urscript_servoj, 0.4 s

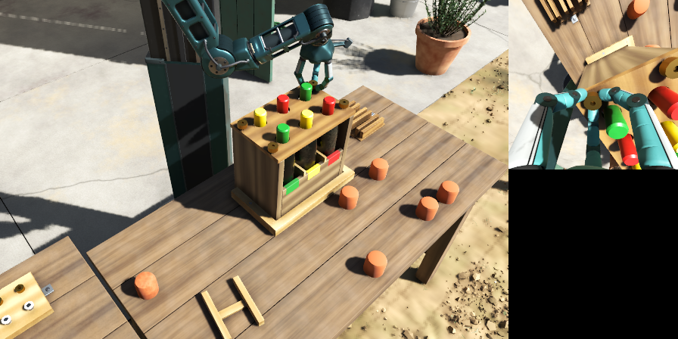R joints -99 17 100 38 -100 121, -51 389 290, 0 0 -100, 99 -16 0, 22, tips 0 -20 151, 16 9 151, -17 10 152. Torso joints 833. Base. Camera 1038 324 1037, -69 -7 -72, -10 100 0
servoj([-1.7297, 0.2985, 1.7523, 0.6685, -1.7475, 2.1133])
rq_move(217)
set_thumb([0.000, -0.020, 0.151])
set_index([0.016, 0.009, 0.151])
set_middle([-0.017, 0.010, 0.152])
set_torso([0.833])
set_base([0.000, 0.000, 0.0000])

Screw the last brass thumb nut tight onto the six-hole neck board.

servoj([-1.8147, 0.2009, 1.9000, 0.3145, -1.4683, 2.7091])
rq_move(240)
set_thumb([0.000, -0.019, 0.151])
set_index([0.015, 0.009, 0.150])
set_middle([-0.016, 0.009, 0.151])
set_base([0.000, 0.000, 0.0003])
